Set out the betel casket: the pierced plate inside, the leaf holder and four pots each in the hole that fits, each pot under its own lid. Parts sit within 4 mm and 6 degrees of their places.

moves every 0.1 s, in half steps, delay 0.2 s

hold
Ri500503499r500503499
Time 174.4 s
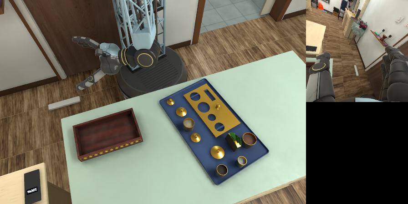C558 R426665396405530512499459591152t500408676i530590678m500590678r470590678e480535425

Ri500513494r500513494
Ri500520490r500520490
Ri500528482r500528482
Ri500522485r500522485
Ri500515489r500515489
Ri500507494r500507494
hold
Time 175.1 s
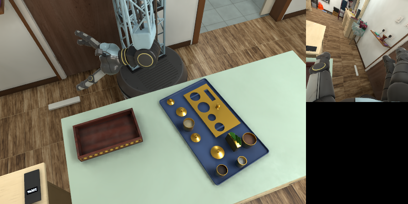C558 R426665396405530512499459591152t500407676i530617663m500590678r470617663e480535425

Ri500501499r500501499
R513502499t500504500m500497500
R531506497t500507500m500493500
R534506497t500510500m500490500
R520504497t500511500m500490500
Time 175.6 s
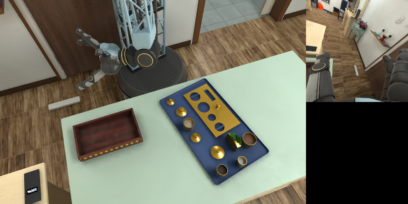C558 R426665395405530512499459591152t500408676i530622660m500590678r470622660e481535425

Rt500510499m500490499
Rt500508499m500489499
Rt500506499m500489499
Rt500506500m500490500
Rt500507500m500490500
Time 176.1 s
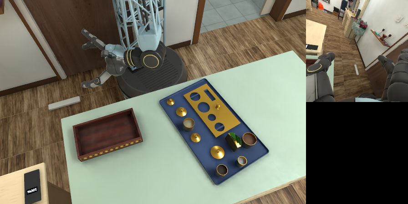C558 R431666395405530512499459591126t500423676i530623659m500573678r470623659e483537424

Rt500508500m500489500
Rt500508500m500488500
Rt500509500m500488500
R500498500t500509500m500488500
Rt500509500m500488500e499500501
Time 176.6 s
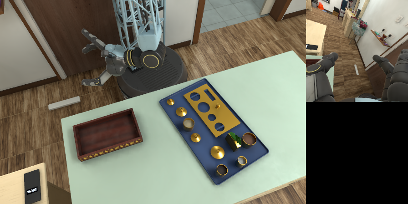C558 R431666395405530512499459591101t500432676i530623659m500557678r470623659e483537424

Rt500509500m500488500
Rt500509500m500495500e499500504
R500498500t500509500m500495500
Rt500509500m500496500e499502504
Rt500510500e499500504
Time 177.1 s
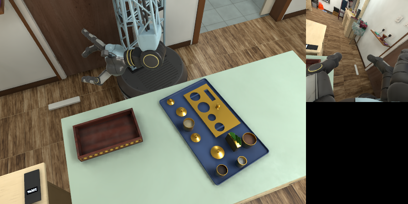C558 R431666395405530512499459591073t500444676i530623659m500540678r470623659e483537425

Rt500511500e499504504
Rt500502500m500497500e500500506
Rt500507499i500499500m500487498r500499500e500502506
R500498500t500502500i500502498m500500501r500502498e500502508
Rt500502500m500502500e500502508
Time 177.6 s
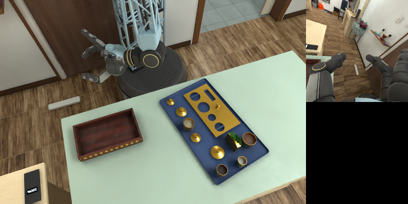C558 R431666395405530512498459591057t500456676i530623659m500537678r470623659e482537426

Rt500503500m500507501e499504510
Ri500505496m500503500r500505496e499504510
Ri500505496r500505496e499506510
Ri500503497r500503497e500504511
Re498506513
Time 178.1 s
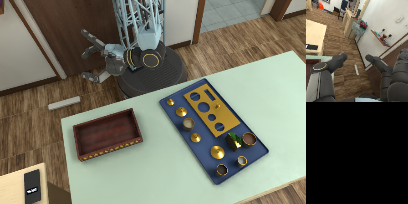C558 R431666395405530512498459591053t500460676i530622659m500536678r470622659e482538428

Re500506514
Ri500503497r500503497e500506514
Re500506514
Re498508516
Re500508517
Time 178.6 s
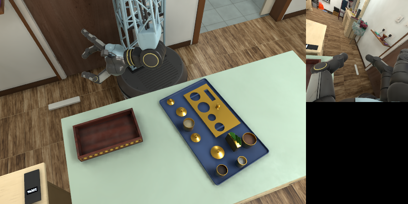C558 R431666395405530511498459591052t500461676i530622659m500536678r470622659e482539431

R500500503e500510517
Re500508517
Re500510517
Re500510517
Re500510517
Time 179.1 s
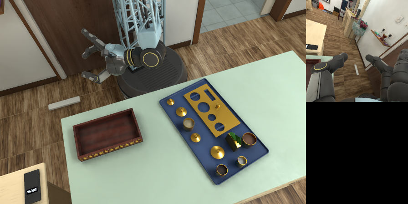C558 R431666395405530511498459591052t500461676i530623659m500536678r470623659e482541435

Re500510517
Re501510518
Re500512520
Re500512520
Re500512520
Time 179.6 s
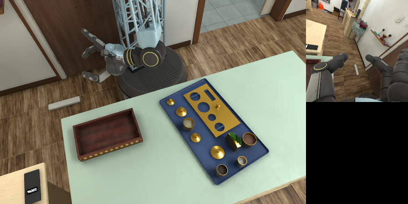C558 R431666395405530512498459591052t500461676i530623659m500536678r470623659e482543440

Re503512520
Re501514521
Re501514521
Re501514521
Re501514521
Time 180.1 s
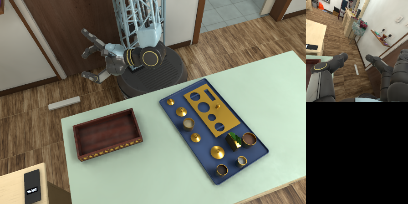C558 R431666395405530511498459591052t500461676i530623659m500536678r470623659e482546445

Re501516521
Re501516521
Re503516523
Re501518524
Re501518524
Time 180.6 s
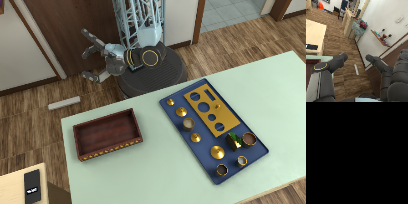C558 R431666395405530512498459591052t500461676i530623659m500536678r470623659e482549451

R500500500e501518524
Re503518523
Re503520523
Re501520524
Re501520524
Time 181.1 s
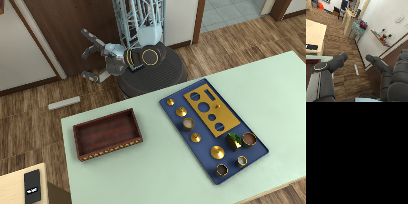C558 R431666395405530512498459591052t500461676i530623659m500536678r470623659e483554457

R500502503e503518520
Re503514517
Re500514514
Re500514514
Re501514513
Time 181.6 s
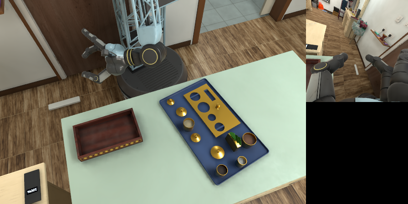C558 R431666395405530512498459591052t500461676i530623659m500536678r470623659e483558462

Re503512511
Re501510510
hold
Re500508506
hold
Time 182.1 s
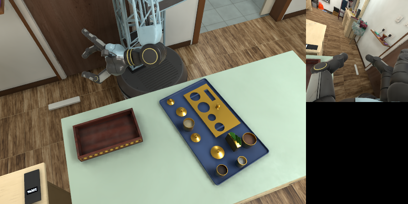C558 R431666395405530512499459591052t500461676i530623659m500536678r470623659e483561466

R500502500e500508506
Re501504504
hold
hold
hold
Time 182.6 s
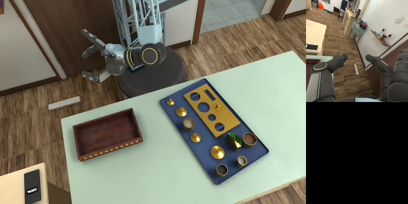C558 R431666395405530512499459591052t500461676i530623659m500536678r470623659e483563467

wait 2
R504502496500498500500
R509504489501494499500
R516508479501488499500
R520510472501482499500
R529512463501478496500
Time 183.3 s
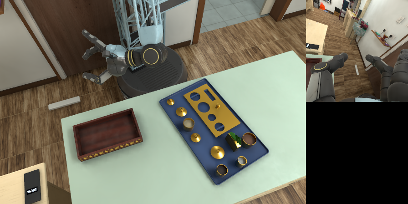C558 R432667393405530509496459591052t500461676i530623659m500536678r470623659e484563467

R538514456501474496500
R548518449503468497500e504500499
R561522442504462496500e503502497
R571524438506458494500e507500499
R585524436506454494500e511500500
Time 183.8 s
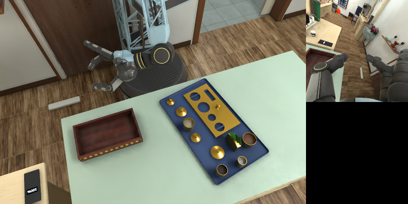C558 R441671382406532489475457587052t500461676i530623659m500536678r470623659e486563466

R599526433506450494500e514500500
R614528433507446493500e514500500
R632530437509442494500e514498500
R652532443509436494500e514498500
R666534452511432494500e516498502
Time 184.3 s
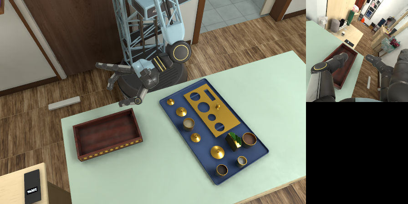C558 R465677365419538455441454567052t500461676i530623659m500536678r470623659e489564465

R680534463513430496500e516498502
R695534479513428496500e516500502
R708536497514426497500e516498502
R713534517514422497500e517498503
R716534537514420500500e514498503
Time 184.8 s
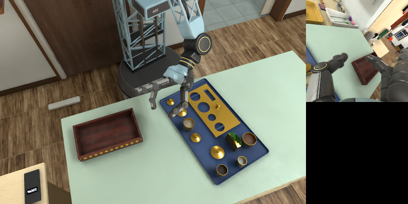C558 R510686354456547423415452519052t500461676i530623659m500536678r470623659e493564465

R695534549517424500500
R644530543518436502500
R582522529520450500500
R541518516520460500500e484488513
R523516511521468499500
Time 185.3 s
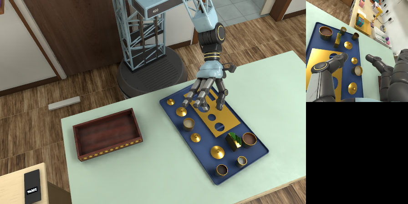C558 R556694362504558419421452462052t500461676i530623659m500536678r470623659e498564465

R515512510520470500500
R510510510520472500500
R506506511520472500500
R507504516518474499500
R504500516516474499500
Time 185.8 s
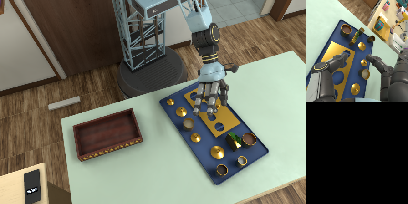C558 R562698366524571433435460435052t500461676i530623659m500536678r470623659e495562467

R501498518516476499500
R501496518514476497500
R503494520513476499500
R498494518513478499500
R498492518511480497500
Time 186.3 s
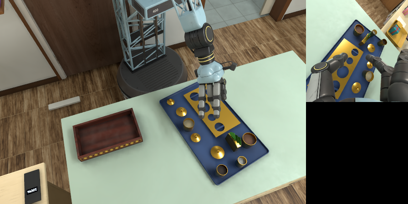C558 R563698371537578450451470418052t500461676i530623659m500536678r470623659e493560470

R500492520510482496500e490496504
R496492518509482497500e496496504
R500492517509484497500
R497492514507486499500
R494492511507488499500
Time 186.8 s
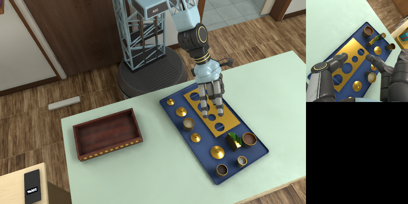C558 R563697376546581463465478409052t500461676i530623659m500536678r470623659e491558472

R497492511504490499500
R500494511504492499500
R499496507504494499500
R499498504
R500500503501498499500
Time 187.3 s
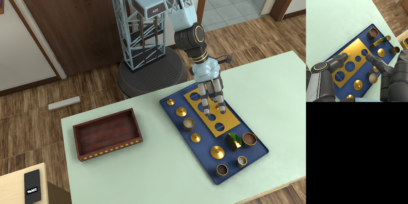C558 R563695379550582471474483405052t500461676i530623659m500536678r470623659e489558473

hold
hold
hold
R500498500
hold
hold
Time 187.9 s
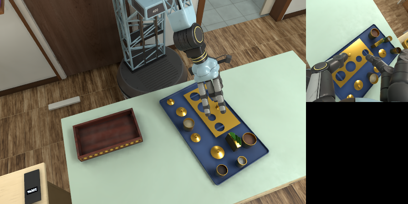C558 R563695379551582473475484405052t500461676i530623659m500536678r470623659e489558472

R510518504t500503500i500502498m500497500r500502498
R520538511501500499500t500507500m500494500
R527560516503498497500t500510500m500490500
R524570513503498497500t500511500m500490500
R516580507t500505499i500502498m500493498r500502498
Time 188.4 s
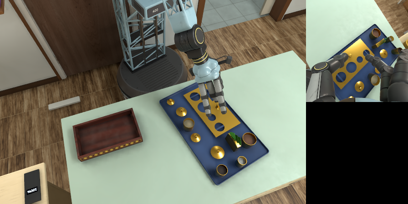C558 R564698380551582473475485405047t500463676i530622659m500534678r470622659e489559470

R507586504500500497500t500501500i500503497m500499500r500503497
R499580501t500502500m500498500
R497566500t500503500i500503497m500496500r500503497
R500548500500500500500t500511497i500500499m500484495r500500499
R501536501t500501500i500504496m500500501r500504496
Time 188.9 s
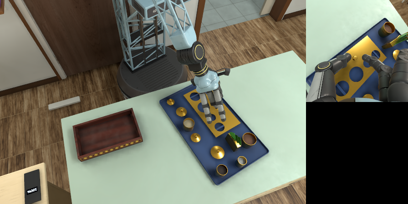C558 R568718382553581475475486404031t500471676i530621660m500525678r470621660e482573456

R500518500t500505499i500504497m500495499r500504497
Rt500497502i500509492m500508503r500509492
R500500500t500498501i500505496r500505496
Ri500502498m500505501r500502498
hold
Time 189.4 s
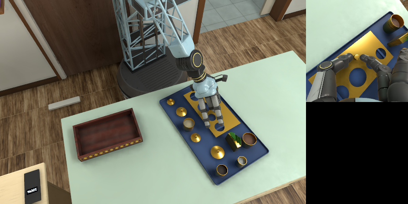C558 R568725382553581475475486404018t500477675i530622659m500519677r470622659e479580451

R500498500t500503500m500496500
Rt500504500r500502498
Rt500504500m500496500
Rt500504500m500495500
Rt500504500m500495500
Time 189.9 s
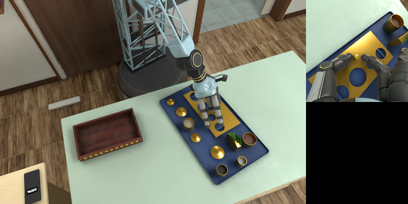C558 R568725382553581475475486404021t500477676i530622660m500521678r470622660e479580451

Rt500499500i500503497m500495500
Rt500499500m500495500
Rt500504499m500495498
Rt500513496i500499500m500484493r500499500
Rt500520492i500496503m500474486r500496504
R500496500t500521491i500493505m500471485r500493506
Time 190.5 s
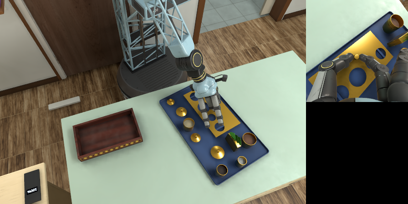C558 R568725382553581475475486404013t500478676i530621660m500515678r470622660e479579451

R500488500t500521491i500494504m500470485r500493505
R500474500i500497502r500493505
R500460500i500499500r500493505
R499450501m500470484r500493505
R499446501e528456537
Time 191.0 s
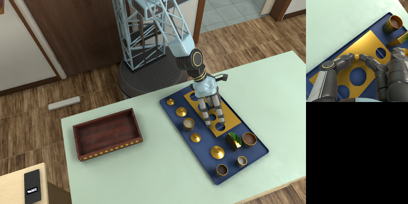C558 R568723382553581475475486404009t500482675i530607671m500514678r470612667e479578452

R499450501i500504497r500498501e529460536
R503456500
R500470500
R500482500r500498501
hold
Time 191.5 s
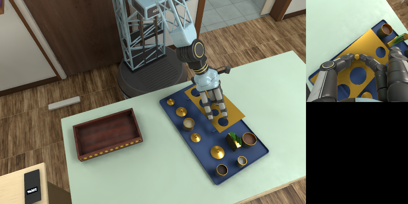C558 R568712382553581475475486404009t500482675i530602674m500514678r470606672e484568460

Rr500496502
hold
R494498500r500497501
R469494494500508500500r500496502
R436488487500518500500
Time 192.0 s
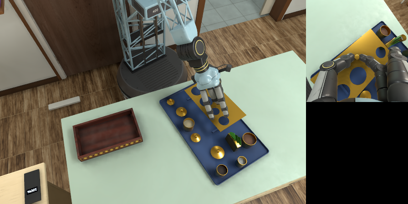C558 R568710382553581475475486404009t500482675i530602674m500514678r470602673e486567462

R410486480500528500500i500506496r500496502
R400490478500534500500
R400496478500538500500
R401498480500540500500r500498501
R408498481500540500500
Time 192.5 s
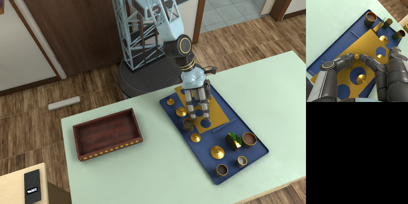C558 R550708378547581465456487411009t500482675i530603674m500514678r470597675e478564466

R415498482500540500500
R419498484500540500500
R421498482500540500500
R424498483500540500500
R424500483500540503500
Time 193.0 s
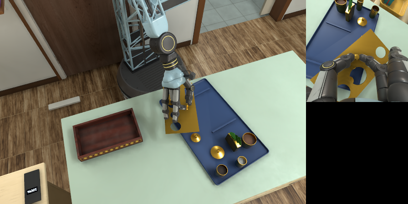C558 R527708373533581451428487432009t500482675i530603673m500514678r470596676e466564470

R425498484500540503500
R427498483499538501500e483502506
R425498484500540500500e482504504
R424498483500540500500e490504501
R428496481500540500500e501500501
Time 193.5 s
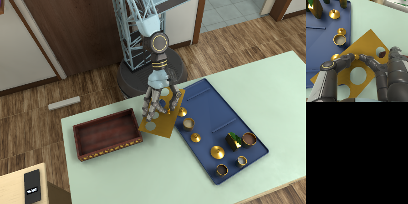C558 R507708368514581443409487460009t500482675i530603673m500514678r470596676e461563473

R427496483499540501500e506500497
R422498481499540501500e506502494
R422498481499540501500e504504493
R421498480500540500500e503506492
R418498480500540500500e501508490
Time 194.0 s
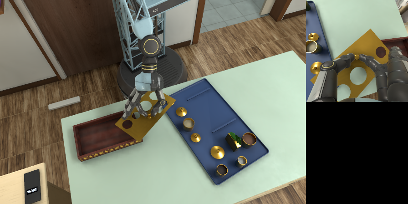C558 R488708363494581441401488493009t500482675i530603673m500514678r470596676e459564473

R412498477501540501500e497512489
R408498475500540503500
R403500475499538501500
R404502477499536501500
R417506481500528500500
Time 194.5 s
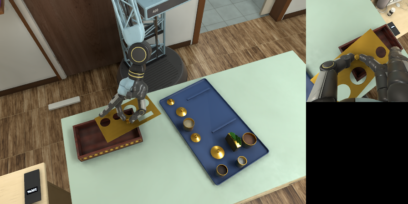C558 R465708358474581447405488528009t500482675i530603673m500514678r470596676e458567470

R442508484500520500500
R468506493
hold
hold
hold
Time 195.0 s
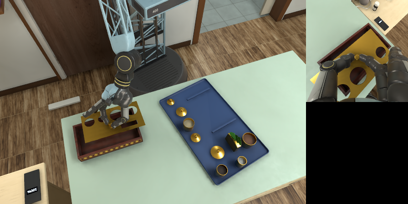C558 R449710354466581452411489545009t500482675i530603673m500514678r470596676e455571466

hold
R486500477501502501500
R472504455
R465510445503502500500
R471512456
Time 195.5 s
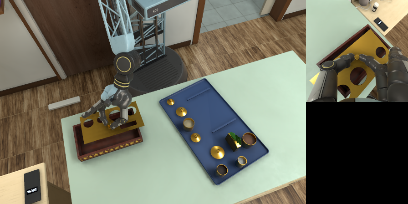C558 R447710352464581453412488545009t500482675i530603673m500514678r470596676e455572466

R483514474500502500500
R496520490
R506518503e496512490
R508510509
R506504509
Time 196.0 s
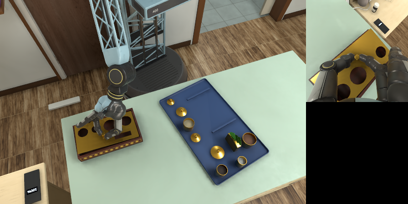C558 R443715344464581454412487546009t500482675i530603673m500514678r470596676e452580460

R506508509
R504514504
R503520500501500501500
R501522496503500503500
R500518494
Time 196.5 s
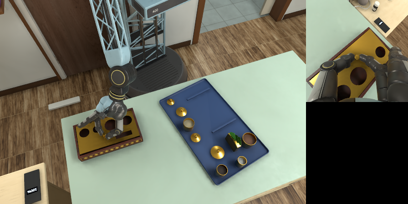C558 R443718345464581454412487546009t500482675i530603673m500515678r470596676e451581459

hold
hold
hold
hold
R500502500t500514494i500504498m500476489
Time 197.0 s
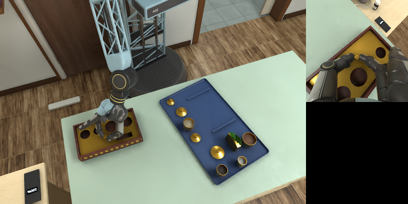C558 R443721344463581455412486546009t500482675i530603673m500515678r470596676e451583456

Rt500505498i500501499m500491497
Rt500499500i500500499m500501500
Ri500499501
Rt500499500i500496503
Ri500498502m500500499
R500496500t500497500i500502499m500503500r500504498
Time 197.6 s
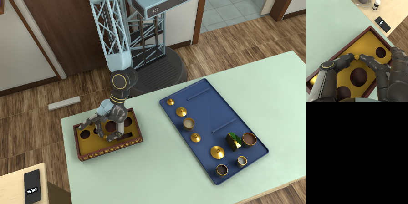C558 R443721344463581455412486546013t500480675i530603673m500517678r470596676e451584456

R500490500t500493500i500510493m500508500r500512493
R500480500t500487500i500513491m500512500r500517490
R501468501t500487500i500516488m500512500r500519487
R511448500500498500500t500488500m500512500r500516489
R525434500500494500500t500489500i500510493m500511500r500512491
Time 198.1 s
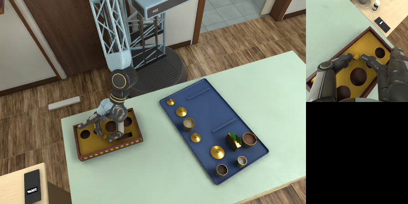C558 R443719344463581455412486546025t500474676i530607671m500523678r470605671e451583457

R552432499501482499500t500488500m500511500r500508494
R575444499501470499500t500488500i500505496m500511500
R585462498501462499500t500487500i500506494m500512500r500502498
R586478496500460500500t500487500m500512500
R582490498501460499500t500487500m500512500
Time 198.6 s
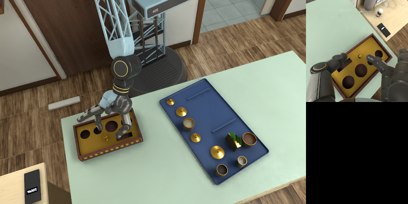C558 R452705343469581451408486536059t500457676i530619662m500540678r470624658e454574464

R579496498501460499500t500488500m500511500r500503497
R574496498500460497500t500492500
R571500498500460497500t500496500i500501500
R568500498500460497500e469514500
R566502496501460499500
